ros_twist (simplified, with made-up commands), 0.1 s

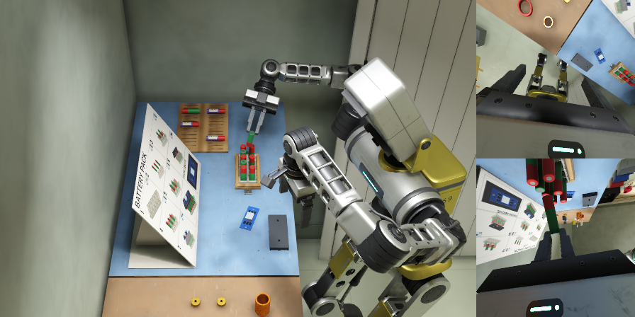R 257 -443 165, 55 69 -47, -82 54 -17, 17. L 341 23 335, 0 0 -100, 0 -100 0, 110. Base. Camera 831 918 1484, -26 -67 -70, -93 36 0

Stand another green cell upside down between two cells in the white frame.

right_twist: {linear: {x: -0.005, y: 0.002, z: -0.099}, angular: {x: 0.51, y: 0.05, z: -0.49}}
right_gripper: {position: 0.013}
left_twist: {linear: {x: 0.000, y: 0.000, z: 0.000}, angular: {x: 0.00, y: 0.00, z: 0.00}}
left_gripper: {position: 0.110}
cmd_vel: {linear: {x: 0.000, y: 0.000}, angular: {z: 0.00}}
